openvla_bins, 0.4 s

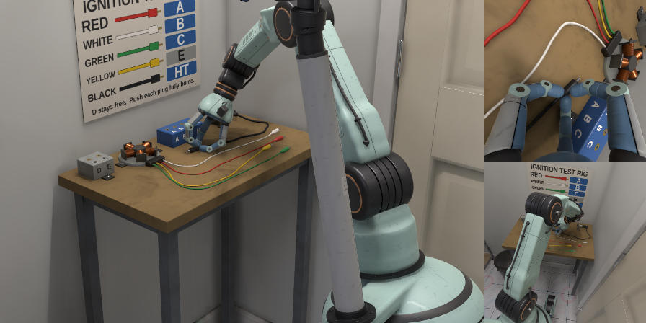R -116 -32 1770, -44 90 3, -85 -43 29, 10, tips 0 -11 133, 14 8 131, -9 6 133. Base. Camera 1480, 1 -92 -40

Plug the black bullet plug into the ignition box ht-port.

131 112 123 128 128 128 0 128 128 128 128 128 128 128 128 128 128 128 128
